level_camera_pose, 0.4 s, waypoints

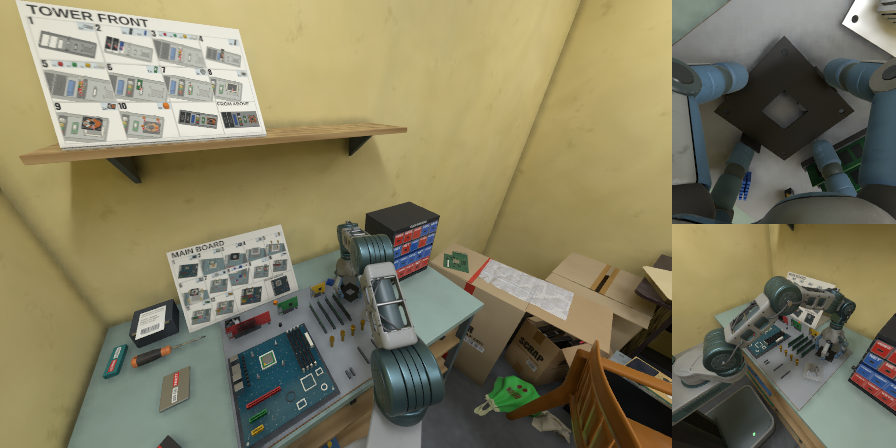R 60 705 707, 7 99 -10, -73 -2 -69, 85, tips 0 -52 158, 56 0 158, 0 52 157, -55 0 158. Base. Camera 740, 0 48 88, 100 0 0
R515676427507599490427498431085t500500500i500500500m500500500r500500500 B500500500

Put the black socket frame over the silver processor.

R514668426507599490426499433086t500499500i490500499r510500499
